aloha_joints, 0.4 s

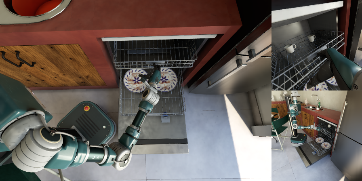R joints 15 33 -22 87 68 -32 25, 601 -126 617, 18 77 -62, 98 -17 8, 96, tips 15 -12 123, 20 104 125, 4 106 125, -13 107 122, -28 104 102. Torso joints 508. Camera 292 -348 1449, 19 21 -96, 69 -72 -2
[0.256, 0.579, -0.381, 1.524, 1.182, -0.551, 0.430, 1.00, 0.015, -0.012, 0.123, 0.020, 0.104, 0.125, 0.004, 0.106, 0.125, -0.013, 0.107, 0.122, -0.028, 0.104, 0.102, 0.508]

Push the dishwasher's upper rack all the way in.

[0.422, 0.422, -0.449, 1.350, 1.069, -0.563, 0.463, 1.00, 0.015, -0.012, 0.123, 0.022, 0.108, 0.124, 0.004, 0.106, 0.125, -0.013, 0.107, 0.122, -0.028, 0.104, 0.102, 0.508]
